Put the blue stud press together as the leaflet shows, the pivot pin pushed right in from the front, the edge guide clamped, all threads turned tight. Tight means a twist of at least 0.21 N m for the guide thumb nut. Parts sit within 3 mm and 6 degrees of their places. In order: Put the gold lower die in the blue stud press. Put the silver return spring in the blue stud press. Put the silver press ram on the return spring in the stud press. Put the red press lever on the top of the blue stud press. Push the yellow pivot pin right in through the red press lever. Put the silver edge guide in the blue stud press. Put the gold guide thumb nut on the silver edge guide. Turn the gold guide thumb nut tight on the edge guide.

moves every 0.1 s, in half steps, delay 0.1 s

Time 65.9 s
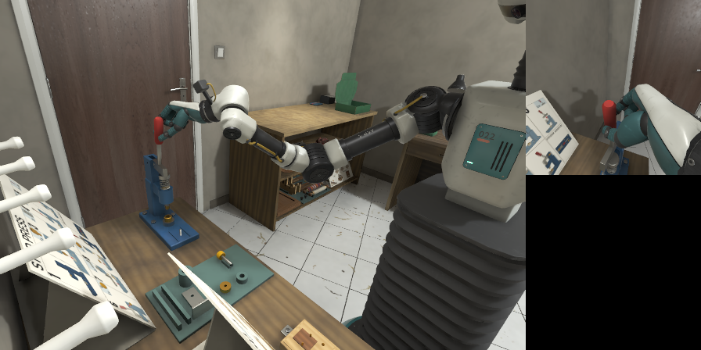C525 R429556429436573476434464566008t517531624i515563626m507545562r490543556l478542551e541576442

R493498522
R492498518500496500500t500520493
R494504512
R498508508498502498500
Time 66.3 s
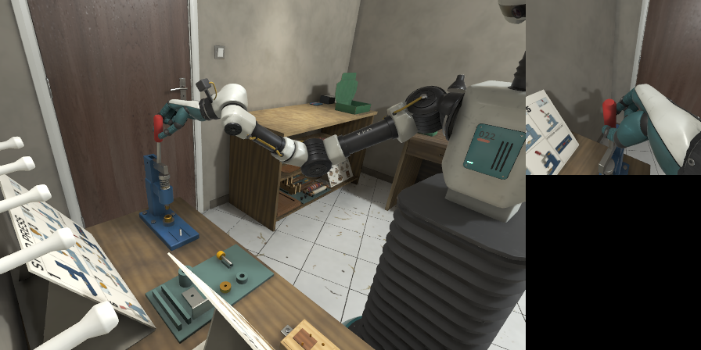C525 R427556433437573472430464562008t518531624i515563626m507545562r490543556l478542551e541575449

R500508504494506496500
R504500502492508494500
hold
R504498500498504498500
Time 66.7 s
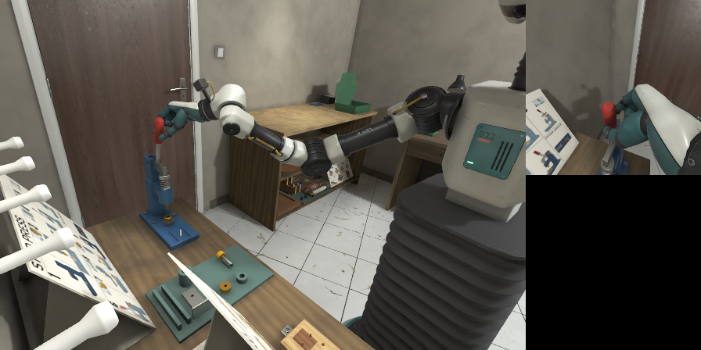C525 R427558434438573471432468566008t515531624i515562626m507545562r490543556l478542551e541574449

hold
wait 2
R502498500t501510497i502490497
Rt500501500i500499500
Rt500498500i500502500
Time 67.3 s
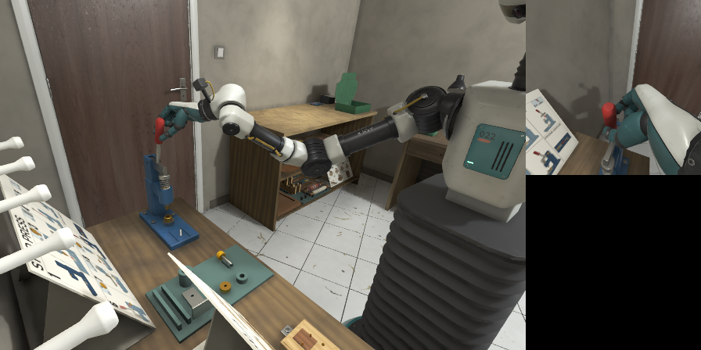C525 R427558434438573472432469566009t515530624i515562626m507545562r490543556l478542551e540574448

Rt500497500i499505500
Rt500494500i500508500m500500502r500499502l500499501
Rt500494500m500497504r500497503l501497503
Rt500496500i500504500m500499506r500499505l500499504
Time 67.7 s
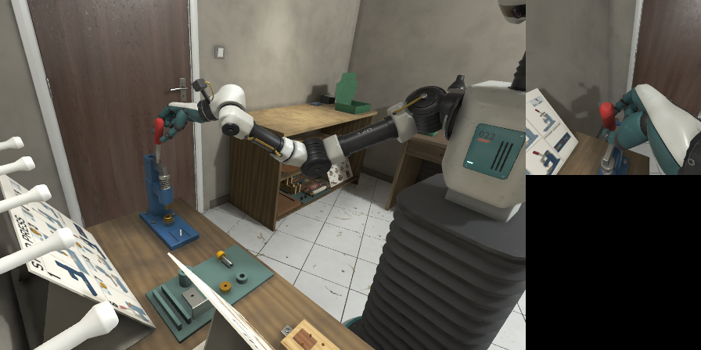C525 R427559434438573472432469567017t515525625i515569626m507545563r490542557l478541551e540574448

Rt500499500m500500506r500499503l500499503
Rt500501500m500500506r500500502l500501504
Rm500500506r500501504l501499505
Ri500499500m500499503r500500504
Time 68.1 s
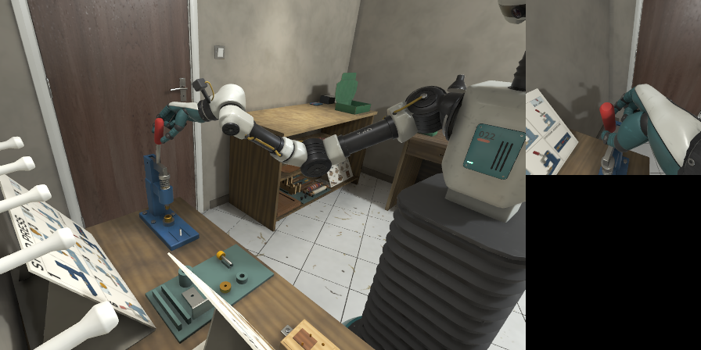C525 R427558434438573472432469567019t515523625i515571626m507543571r490541561l478540556e540574448

Rm500500502
hold
Rr500499501
hold
R506496502t500497500i500503500r500499501
R526494511r500500501
R546494521500498500500t500499500i500501500
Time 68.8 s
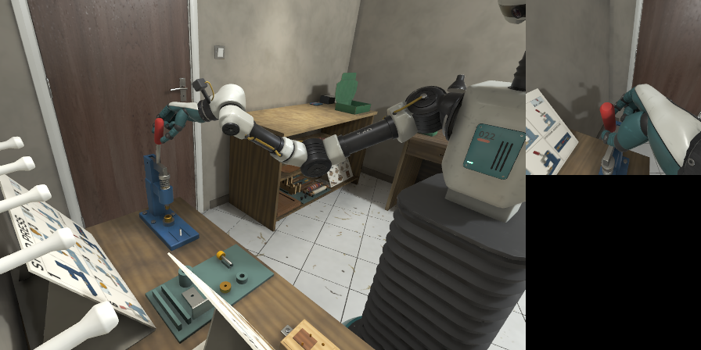C525 R427558434438573471432469567019t515523625i515571626m507543574r490540565l479539559e540574448

R556508511502488498500t500501500i500499500
R552528495502476494500
R545546477504468492500
R537552469504464492500
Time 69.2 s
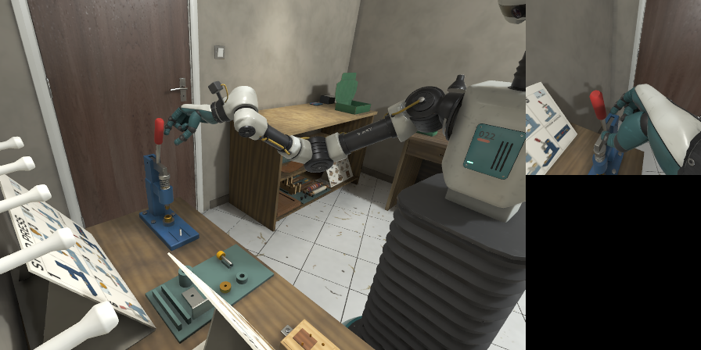C525 R436561436442574468427469561021t515522625i515572626m507543574r490540566l479539559e546576463

R535556465504462490500
R535554465504460490500
R535552467506460492500
R533552467506460492500
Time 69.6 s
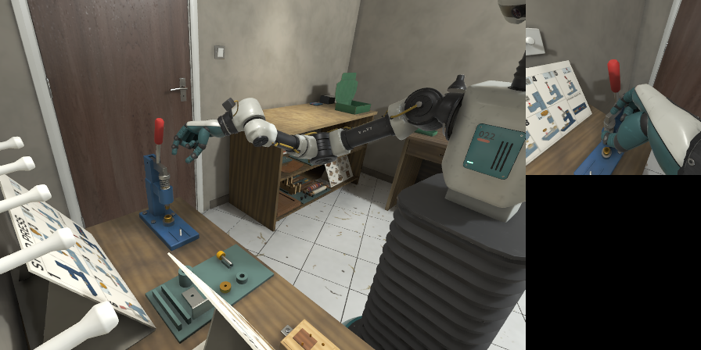C525 R444573429456579457412473540020t515522625i515572626m507543574r490540566l479539559e552575475

R531550467504462492500
R531550467504462490500
R531550467504462490500
R531550469504462492500
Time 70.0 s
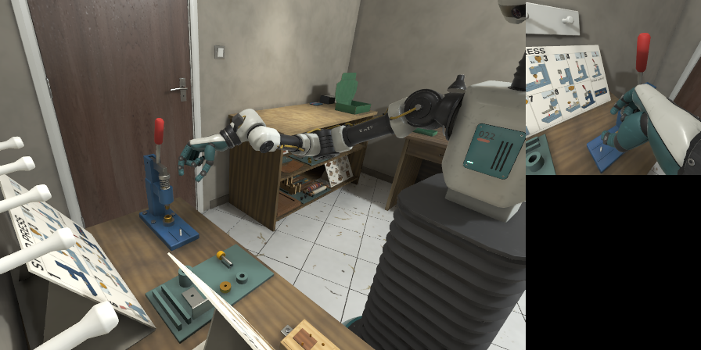C525 R450584422473583450404478514020t515522625i515572626m507543574r490540566l479539559e556574480

R531552467504462492500
R531552467506462492500
R531550465506462492500
R531552467506462490500
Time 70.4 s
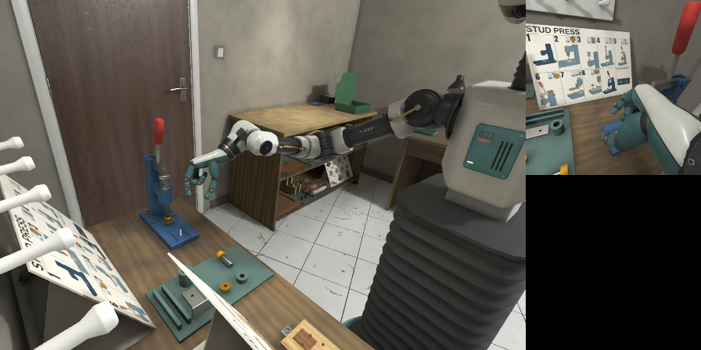C525 R457595415492585448402483488020t515522625i515572626m507543574r490540566l479539559e556575479

R533552465504462490500
R533552465504462492500
R533552465506462492500
R533554463506462492500
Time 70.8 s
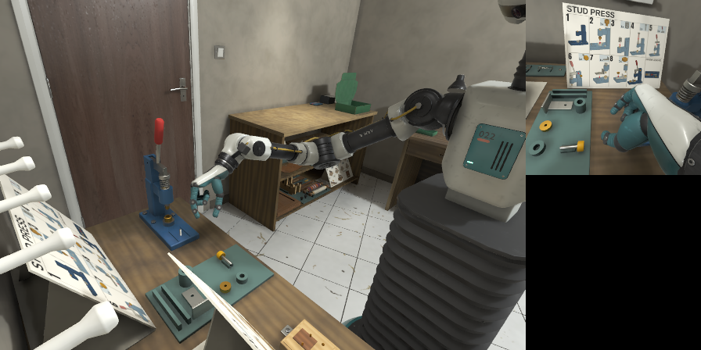C525 R463607409511587451408490463020t515522625i515572626m507543574r490540566l479539559e554579472

R533554461504462492500
R535554463504464492500
R531544467504468494500
R525534475504476496500
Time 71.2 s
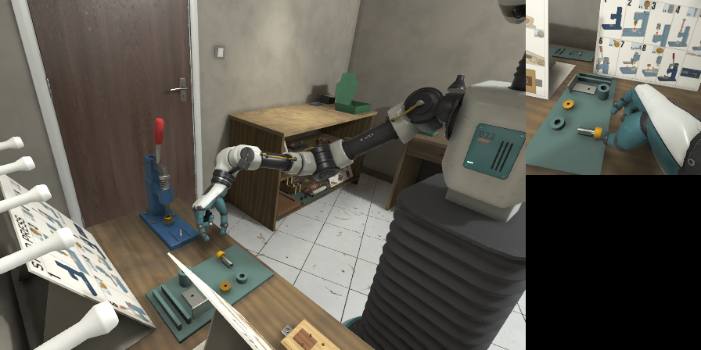C525 R470618401528587459420497440020t515522625i515572626m507543574r490540566l479539559e552584461

R514516488502486498500
R508504496
hold
hold
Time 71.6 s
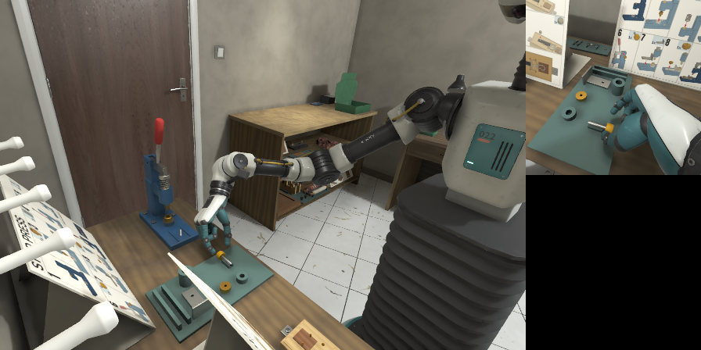C525 R473624398535586463428500431020t515522625i515572626m507543574r490540566l479539559e550585455

R502496500
R502504502502500500500
R500520504502498500500
R500532504502496500500t500506500i500494500
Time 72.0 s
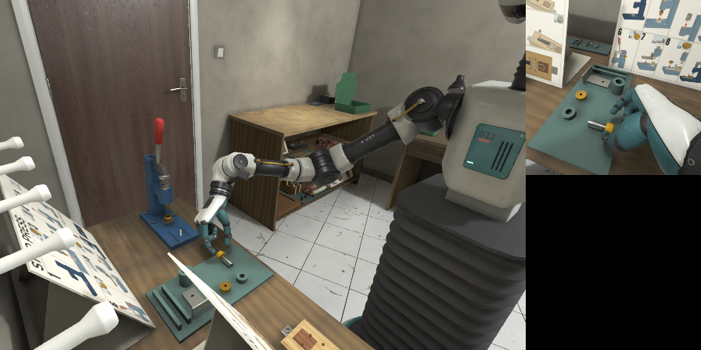C525 R473624398535587464428500431020t515522625i515572626m507543574r490540566l479539559e550585455

R502534502
R502522500i500494500
R502508500t500505500i500494500
Rt500505500i500494500
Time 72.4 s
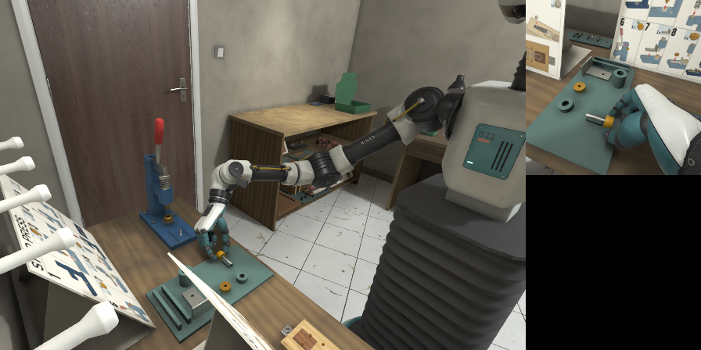C525 R473631399535587465429501429012t515528625i515566626m507543574r490540566l479539559e550586452

Rt500505500i500493500
Rt501505498i501494498
Rt501512496i502487495m500500498r500500498l500500498
Rt502519493i504480492m500500497r500500497
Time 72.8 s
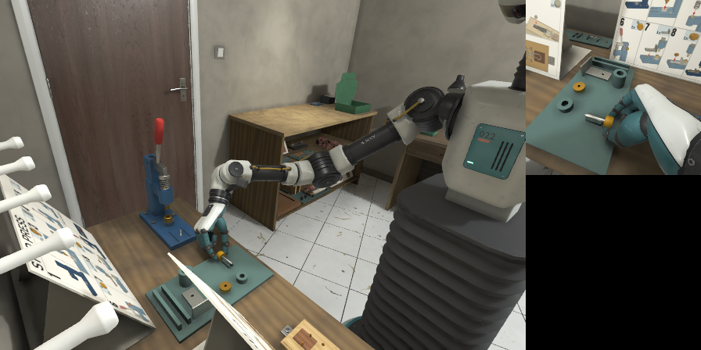C525 R473631399535587465429501430009t515529625i515563626m507543574r490540566l479539559e550586452

Rt502521493l501500497
Rt502521493i503481493m500500497r500500497
Rm500500497r500500497l501501497
Rm500500497
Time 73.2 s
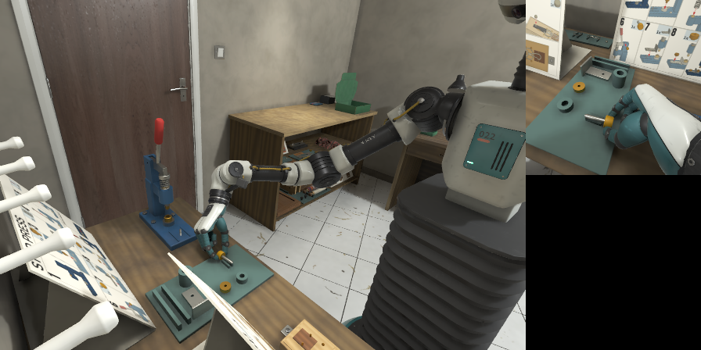C525 R473631399535587465429501430007t515530624i516561625m507543570r490540562l479539556e550586452

R502492500m500500497r500500497l500500498
R502468502500502500500m500500497l500500498
R498442506500504500500m500500497r500501497l500500498
R487436524500516500500
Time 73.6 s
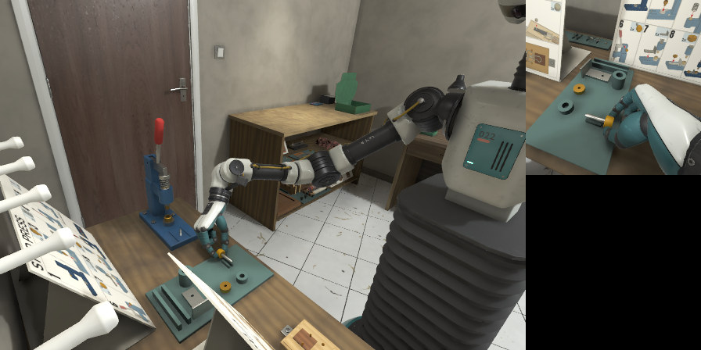C525 R473628399535587465428501430008t515530624i515561625m507543566r490540559l479540553e550585452

R475448543500528500500m500501497l500501498
R469458557500538500500r499501498
R465458559500540500500
R465460557502542500500
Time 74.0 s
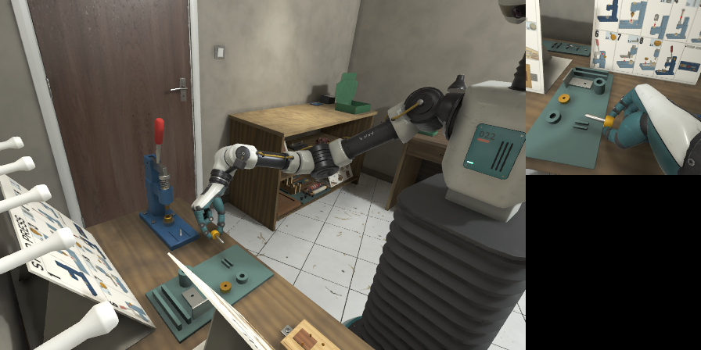C525 R467618408527587459416501446008t515530624i515561625m507544563r490541557l479541551e551582462

R465460553502542502500m500501499r500502499l500501500
R469462551500540502500
R469462553500540500500
R469462553500540500500
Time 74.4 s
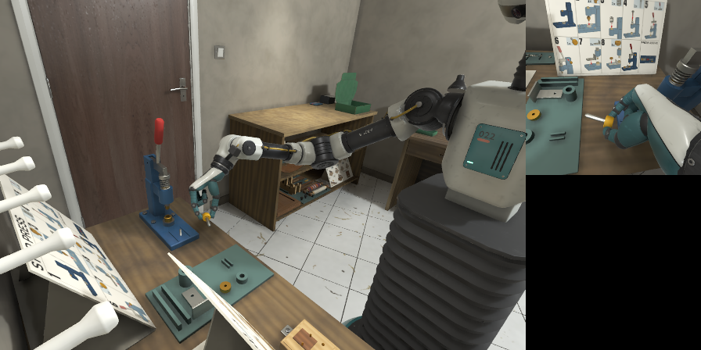C525 R459611418515587453404501471008t515530624i515561625m507545562r490543556l478542551e553578472

R469462551502540500500
R469462551502540502500
R469462551502542502500
R469464551500542500500
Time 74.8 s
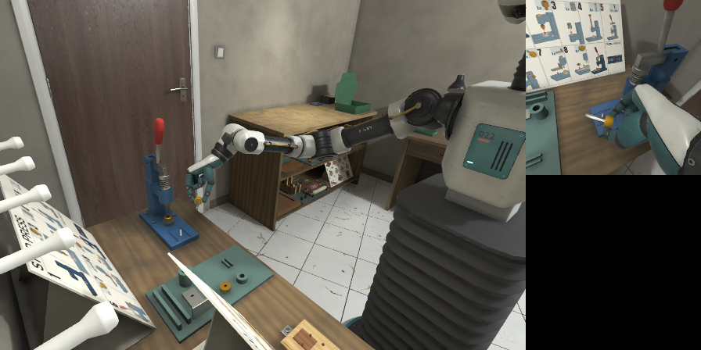C525 R452604429501588452400501499008t515530624i515561625m507545562r490543556l478542551e553574477

R469464549500540500500
R469464549500540500500
R469462551502540500500
R469462551502542500500
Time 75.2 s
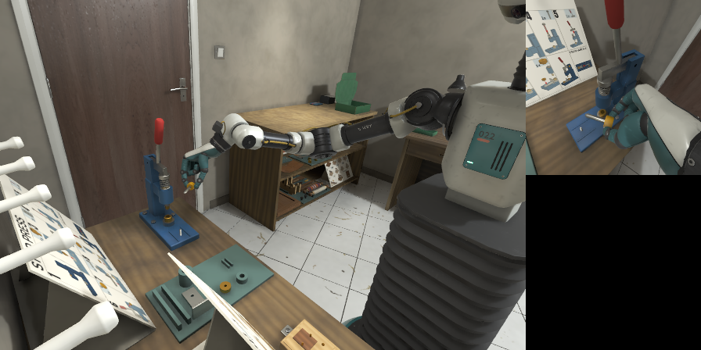C525 R445597439488588453404501527008t515530624i515561625m507545562r490543556l478542551e552572478

R469460551502542502500
R467460549502540502500
R467460551502540500500
R467462551502538500500
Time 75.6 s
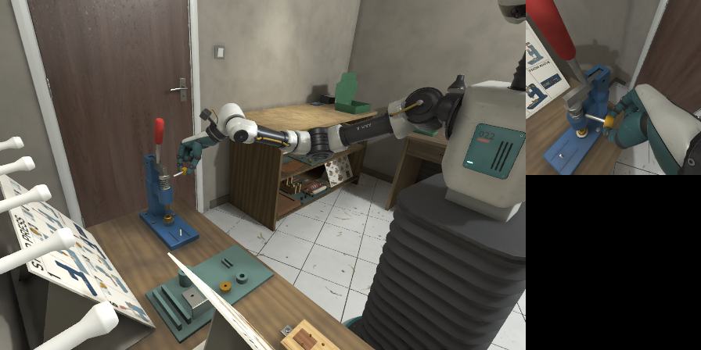C525 R438590450475588460415500553008t515530624i515561625m507545562r490543556l478542551e549571474

R467464547502536500500
R467470529500528502500
R470480507500518502500
R484490494502508500500
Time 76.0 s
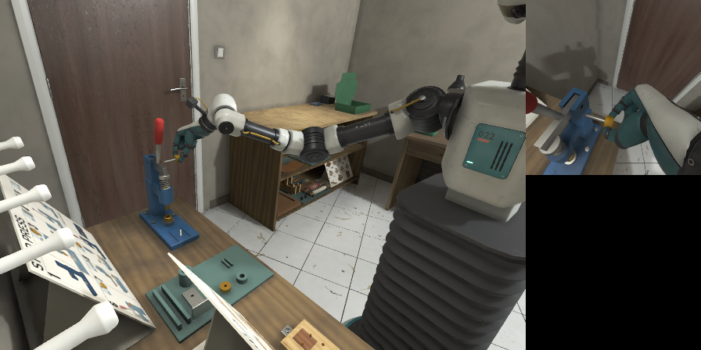C525 R430584458467588466429500570008t515530624i515561625m507545562r490543556l478542551e542569464

hold
hold
hold
hold
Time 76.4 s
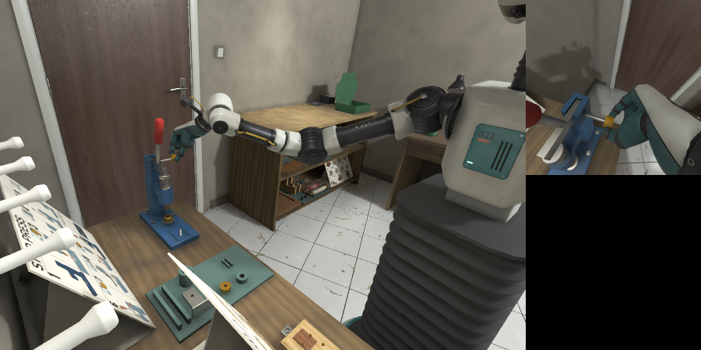C525 R429584458467588467430500572008t515530624i515561625m507545562r490543556l478542551e540568459

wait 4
R504494498
hold
hold
hold
R500494498
R498494496498498502500
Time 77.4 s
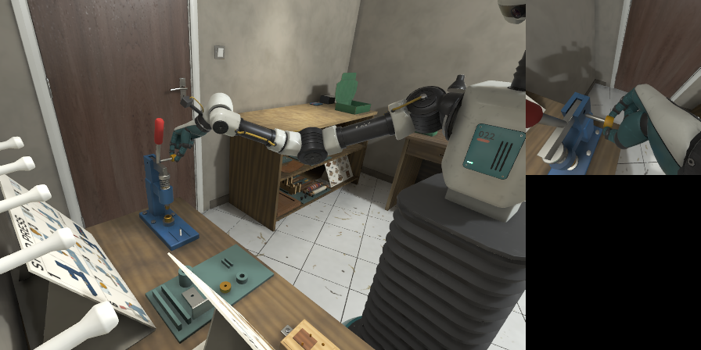C525 R429584458466588468430500572008t515530624i515561625m507545562r490543556l478542551e540568459

R494494492
R494496492500498500500
R498494492
hold
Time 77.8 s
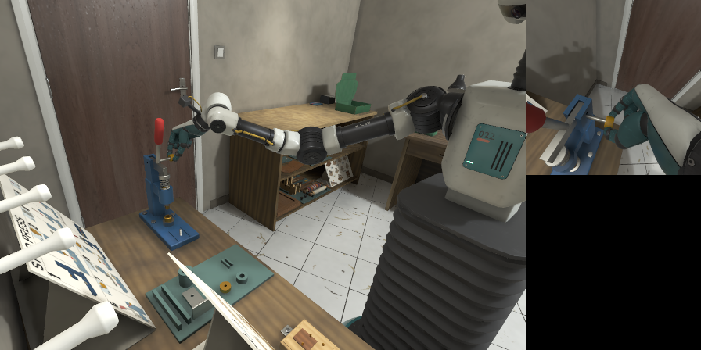C525 R427584457467588467430500571008t513530624i515562625m507545562r490543556l478542551e539568457

hold
hold
R510496504
R516496510
R516496510
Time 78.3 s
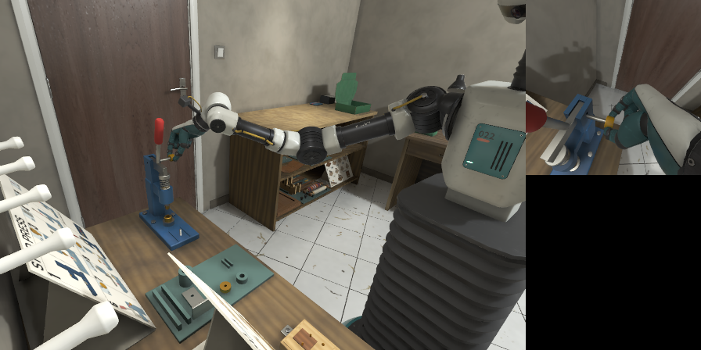C525 R427584457467588467430500571008t514530624i515562625m507545562r490543556l478542551e539568457

hold
hold
Rt504521493
hold
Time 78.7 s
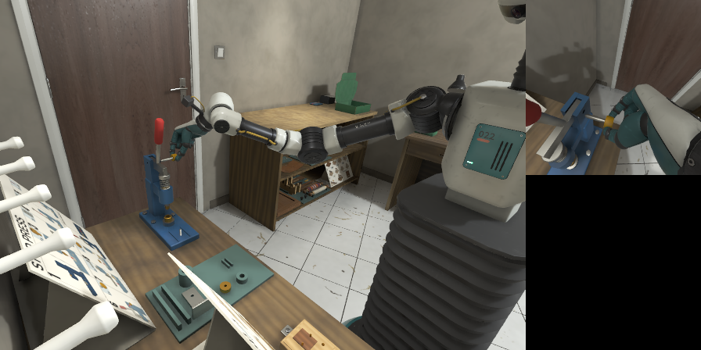C525 R429584458467588467429500571008t514530624i515562625m507545562r490543556l478542551e540568460

hold
hold
R504496502
hold
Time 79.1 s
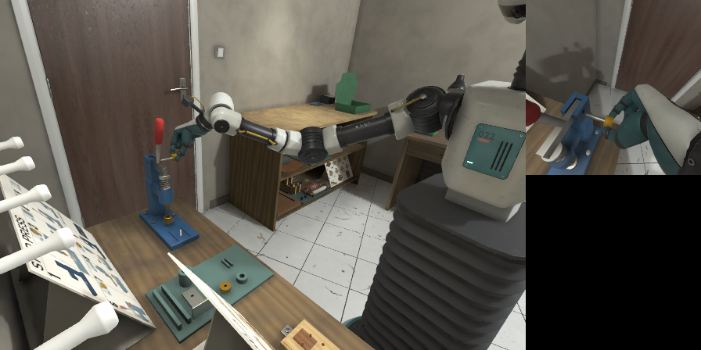C525 R429584458467588467429500571008t516530624i515561625m507545562r490543556l478542551e540568460

hold
hold
R500496498502506498500
R498494496504510496500
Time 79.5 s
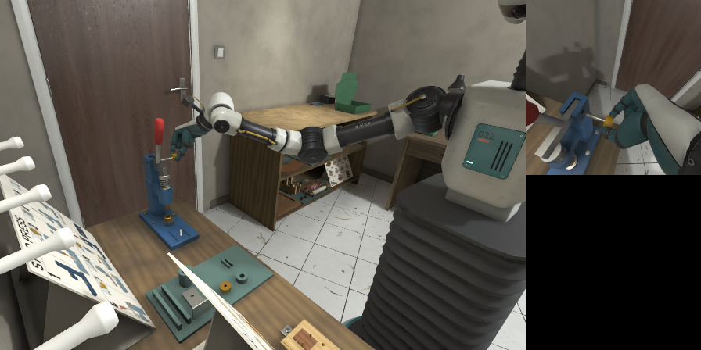C525 R429584458467588467429500571008t516530624i515561625m507545562r490543556l478542551e540568461

R498494492504508496500
R498494492504506498500
R496496492
R496496492
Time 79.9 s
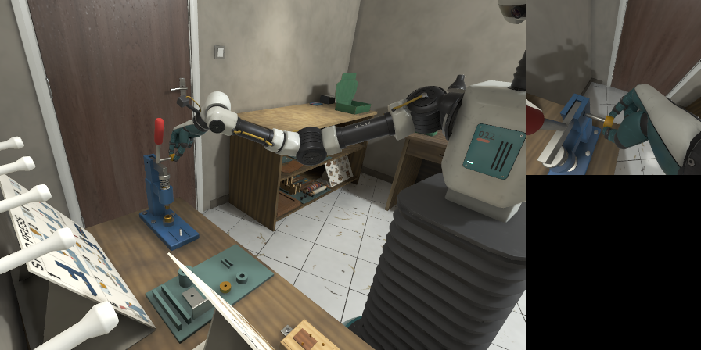C525 R428584457467590470433500574008t516530624i515561625m507545562r490543556l478542551e538567455

R498496494
hold
hold
R504494500
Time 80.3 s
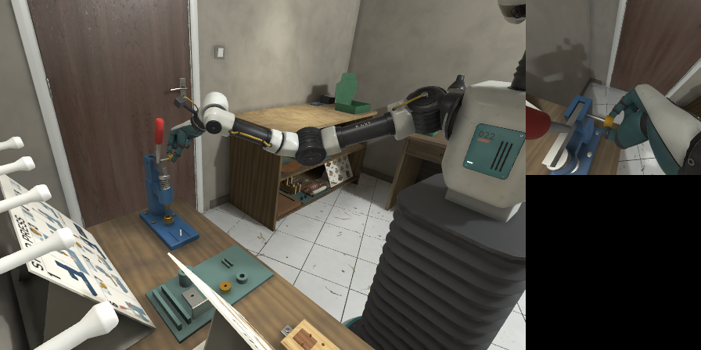C525 R427584456467590471434500575008t516530624i515561625m507545562r490543556l478542551e537567452

hold
R500494496
R496496492
R490496486
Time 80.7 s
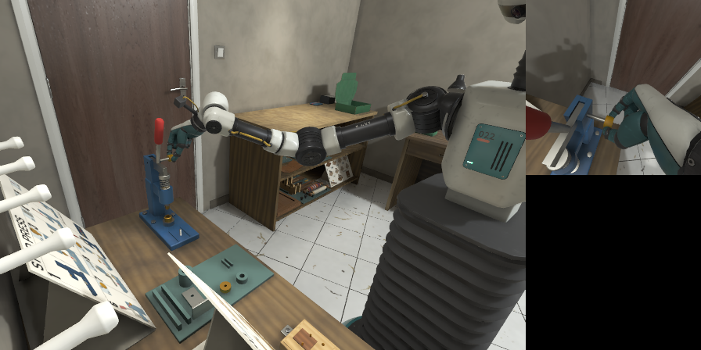C525 R427584456467590471434500575008t516530624i515561625m507545562r490543556l478542551e537567452

R488496482
R484496480
R484496480
R486496480
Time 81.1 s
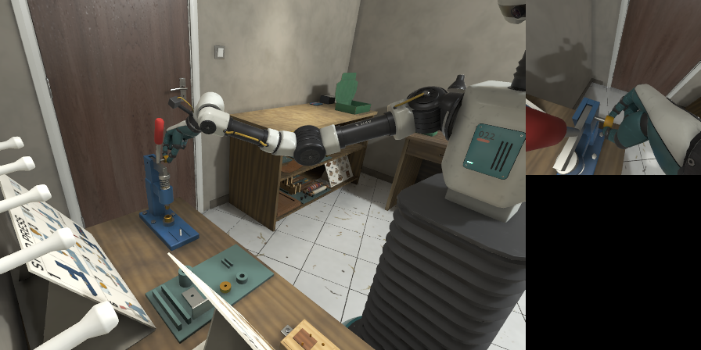C525 R423584453467590471434500575008t515530624i515561625m507545562r490543556l478542551e534564447

R490494484
R496496490
hold
R504494498
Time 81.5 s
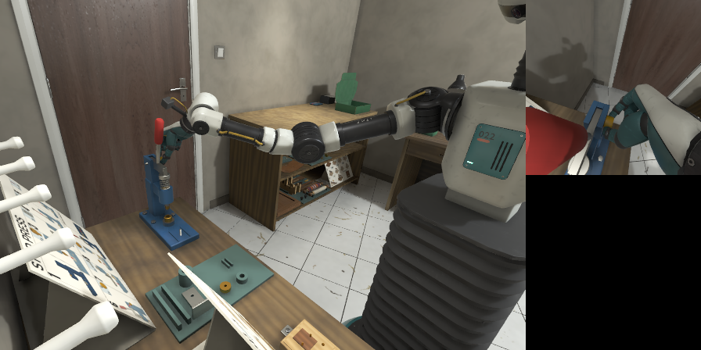C525 R420584450468590471434500575008t515530624i515561625m507545562r490543556l478542551e532560441

hold
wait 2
Rt502516495i503486495
Rt501505499i501495499
Rt500499500i500501500
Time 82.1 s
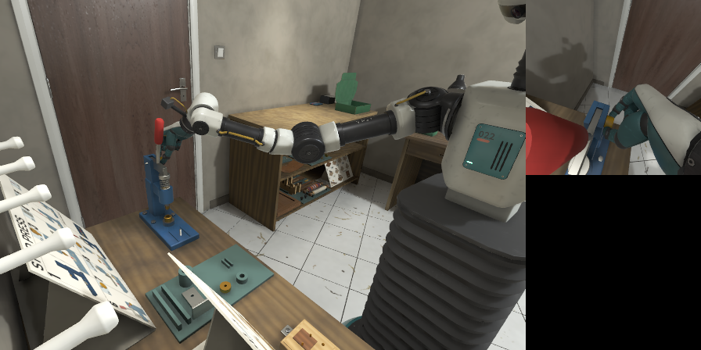C525 R420584450467590471434500575009t515530624i515562625m507545562r490543556l478542551e532560441

Rt500497500i499503500
Rt500495500i499505500
Rt501494500i500506500m500499505r500498504l501498502
Rt500496500m500499504r500499503l501497503
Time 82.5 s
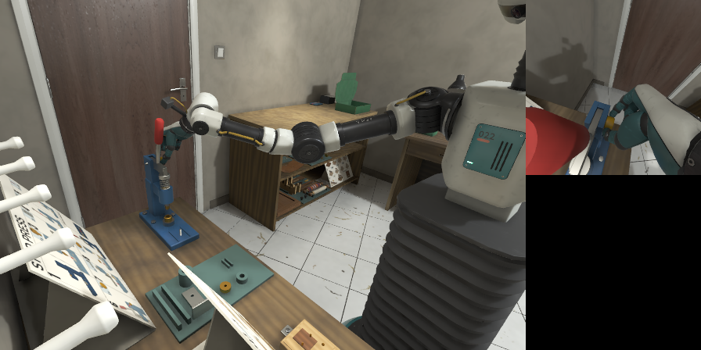C525 R420584450467590471434500575013t515527624i515565626m507545562r490543556l478542551e532560441

Rt500499500i500502500m499498508r500498507l500499504
Rm499499507r500500504l500499503
R504496500m499500506r500499503
Rm500501503r500500502l500500502
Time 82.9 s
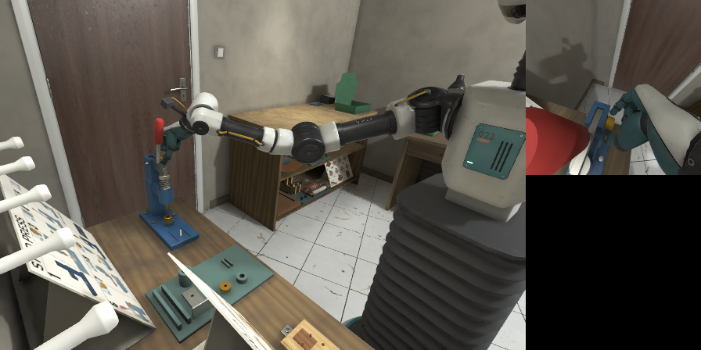C525 R420584450467590471434500575018t515524624i515570626m506543570r490541562l478540555e532560441

Rm500500502r500500502
Rr500500502l501500502
Rm500500501r500500502l501500502
R514494510t500489500i500511500
R535490525t500481500i500519500r500499501l500500502
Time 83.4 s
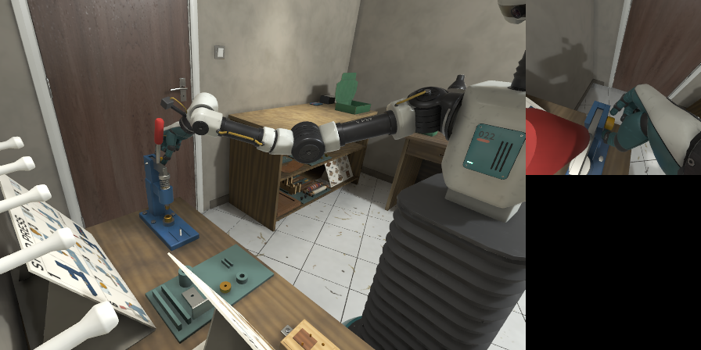C525 R420584450467590471434500575018t515524624i515570626m506543574r490541565l479539558e532560441

R552496521500494504500r500499501l500500501
R564510493498486510500
R569526460494480514500
R573534438492474516500
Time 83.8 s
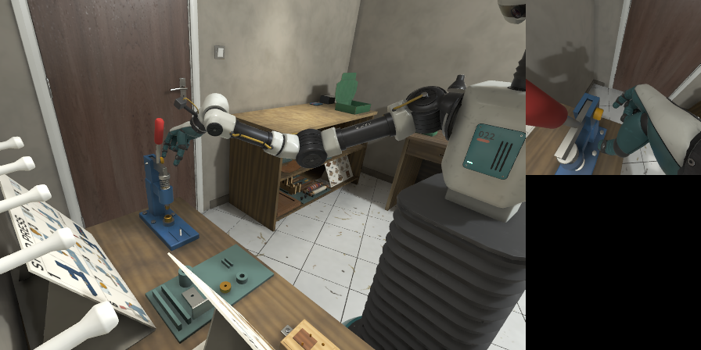C525 R428584452465589470431498572045t515506624i515588626m506543574r490540566l479539559e539570454

R574540426492470516500
R574542420494468514500
R568540418496466512500
R558538413498462508500
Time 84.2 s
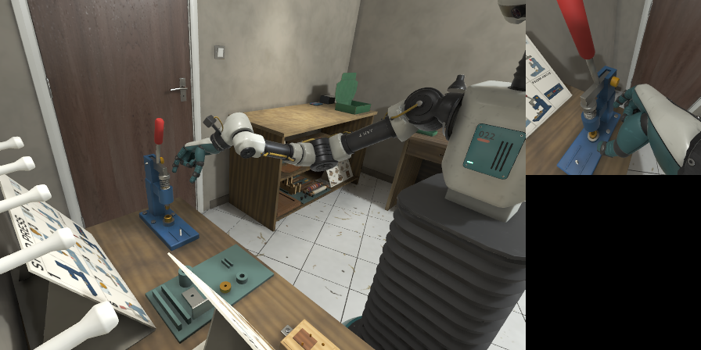C525 R442592438462584460420492559046t515505624i515588626m506543574r490540566l479539559e553580470

R548534411500460506500
R536528413502460502500
R530524415504460498500
R526520417506460498500
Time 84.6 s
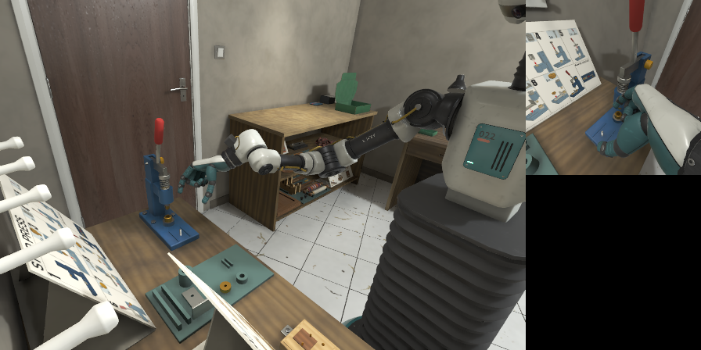C525 R451600421470582452408488536046t515505624i515588626m506543574r490540566l479539559e559586469

R524520421506460498500
R522520423506462498500
R522518421506462496500
R524518421508462496500
